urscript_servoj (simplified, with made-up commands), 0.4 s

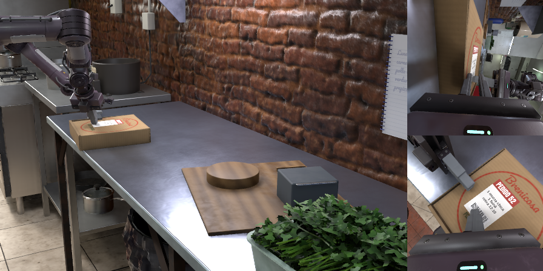R joints 93 16 -114 100 -41 -14 -65, 476 79 67, 27 38 -88, 82 -58 0, 0. L joints 70 53 -116 76 16 60 -26, 509 144 72, 3 -98 -20, 0 -20 98, 15. Torso joints 807. Base. Camera 121 -1757 519, 39 88 -27, 92 -40 -1
right: servoj([1.6174, 0.2838, -1.9894, 1.7410, -0.7208, -0.2472, -1.1422])
right: rq_move(255)
left: servoj([1.2149, 0.9178, -2.0291, 1.3207, 0.2726, 1.0420, -0.4618])
left: rq_move(219)
set_torso([0.807])
set_base([0.000, 0.000, 0.0000])

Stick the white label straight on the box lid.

right: servoj([1.6103, 0.2724, -1.9921, 1.6729, -0.7108, -0.2053, -1.1796])
right: rq_move(254)
left: servoj([1.2101, 0.9115, -2.0263, 1.3101, 0.2717, 1.0423, -0.4589])
left: rq_move(217)
set_base([0.000, 0.000, -0.0001])
